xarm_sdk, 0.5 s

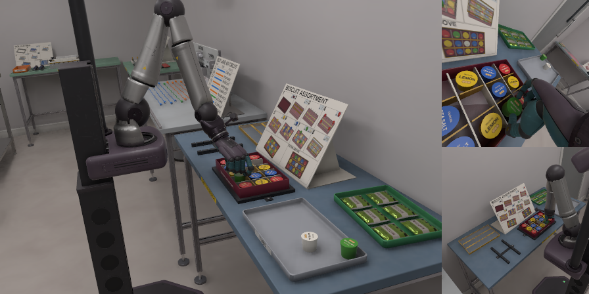R 364 -186 901, 3 0 -100, 47 -88 1, 22, tips 17 21 107, 17 71 108, 6 45 64, -10 42 58, -22 42 52. Base. Camera -22 -1389 1460, 25 91 -34, 95 -29 -7
arm.set_servo_cartesian([364.2, -185.7, 901.2, 179.3, -1.7, 28.0])
arm.set_gripper_position(194)
arm.move_thumb(16.7, 21.1, 106.7)
arm.move_index(17.1, 71.3, 107.6)
arm.move_middle(6.4, 44.9, 64.4)
arm.move_ring(-10.3, 41.8, 57.8)
arm.move_little(-21.7, 41.6, 52.0)
base.move(0.0, 0.0, 0.0)

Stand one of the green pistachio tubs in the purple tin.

arm.set_servo_cartesian([364.6, -185.0, 885.8, 179.3, -1.9, 28.0])
arm.set_gripper_position(59)
arm.move_thumb(16.6, 24.2, 105.5)
arm.move_index(17.8, 66.4, 106.1)
arm.move_middle(6.5, 45.0, 64.4)
arm.move_ring(-10.5, 42.0, 57.7)
arm.move_little(-21.2, 41.2, 52.2)
